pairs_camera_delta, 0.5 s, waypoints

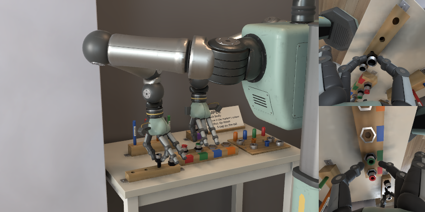R 150 128 1658, 0 99 15, 41 14 -90, 33, tips 0 -27 144, 23 98 134, 0 24 146, -23 98 134. L -3 178 1528, 8 97 22, -79 -8 61, 21, tips 0 21 144, 23 -95 136, 0 -18 146, -23 -95 136. Base. Camera 647, -2 -96 -27

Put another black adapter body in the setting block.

R: position x=+84 y=-33 z=+22 rotation rx=+0.1 ry=+0.1 rz=-0.3 grip=-1 thumb thumb_x=+0 thumb_y=+1 thumb_z=+0 index index_x=+0 index_y=+3 index_z=-3 middle middle_x=+0 middle_y=+1 middle_z=+0 ring ring_x=+0 ring_y=+3 ring_z=-3 | L: position x=+65 y=-65 z=+38 rotation rx=-0.1 ry=-0.5 rz=+0.0 grip=-15 thumb thumb_x=+0 thumb_y=-10 thumb_z=-3 index index_x=+0 index_y=+14 index_z=+8 middle middle_x=+0 middle_y=+16 middle_z=-5 ring ring_x=+0 ring_y=+14 ring_z=+8 | base forward=+0 left=+0 turn_left=+0.0
